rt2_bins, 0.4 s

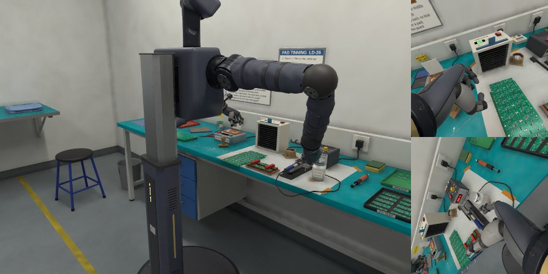R 406 -310 173, 37 90 -24, 61 -43 -66, 96, tips 15 -12 123, 24 105 124, 6 106 125, -10 40 66, -22 39 60. L 513 198 160, 4 -42 -91, -99 -10 0, 14, tips 17 -26 106, 17 -68 107, 6 -43 75, -10 -40 66, -21 -39 60. Base. Camera -665 -1005 579, 59 76 -28, 79 -62 -1

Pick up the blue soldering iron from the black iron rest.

0 141 159 104 115 180 143 0 128 128 128 128 128 128 128 128 128 128 128 128 128 128 128 128 128 128 128 128 128 217 128 128 128 128 128 128 128 128 128 128 128 128 128 128 128 128 128 128
